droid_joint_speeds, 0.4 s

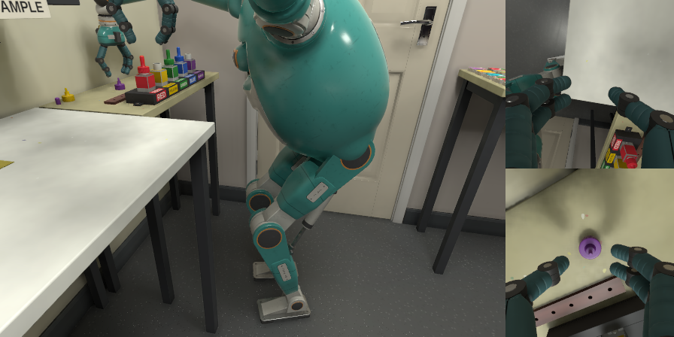R joints 123 70 -94 89 -81 81 -5, 586 -263 865, 5 -8 -100, -66 -75 3, 47, tips 0 -32 145, 12 32 147, -12 31 146. L joints 131 95 -68 129 -57 101 58, 355 249 1016, 0 0 -100, 98 -17 0, 42, tips 0 30 146, 12 -29 147, -12 -29 146. Torso joints 364. Base. Camera 217 886 1056, -9 -88 -46, -100 10 1

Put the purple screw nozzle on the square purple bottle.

[-0.06, 0.00, 0.05, -0.15, 0.18, 0.01, -0.18, 0.63, 0.000, 0.000, 0.000, 0.000, 0.000, 0.000, 0.000, 0.000, 0.000, 0.00, 0.00, 0.00, 0.00, 0.00, 0.00, 0.00, 0.66, 0.000, 0.000, 0.000, 0.000, 0.000, 0.000, 0.000, 0.000, 0.000, 0.000, 0.000, 0.000, 0.000]
